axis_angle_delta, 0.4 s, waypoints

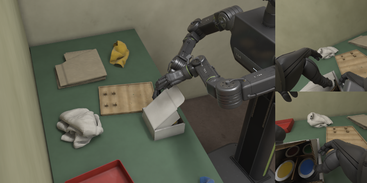R 430 -209 79, 24 63 -74, 82 -53 -19, 36, tips 13 15 105, 20 63 105, 5 64 105, -8 34 56, -18 32 50. L 439 -182 218, 26 -37 -89, -96 4 -29, 71, tips 13 2 104, 20 -81 106, 5 -81 105, -8 -34 55, -18 -33 50. Base. Camera 1160 945 1371, -34 -66 -67, -89 46 0

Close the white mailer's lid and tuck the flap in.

right position: 0.0 0.1 -0.3; rotation: 0.03 0.91 0.41 0.3; gripper: 3.6; thumb: 0.0 -0.1 0.0; index: 0.0 0.1 0.0; middle: 0.0 0.0 0.0; ring: 0.0 0.0 0.0; little: 0.0 0.0 0.0
left position: -0.3 0.5 -0.3; rotation: 0.04 0.04 -1.00 1.5; gripper: 7.2; thumb: 0.0 0.0 0.0; index: 0.0 0.0 0.0; middle: 0.0 0.0 0.0; ring: 0.0 0.0 0.0; little: 0.0 0.0 -0.1
base: 0.0 0.0 0.0
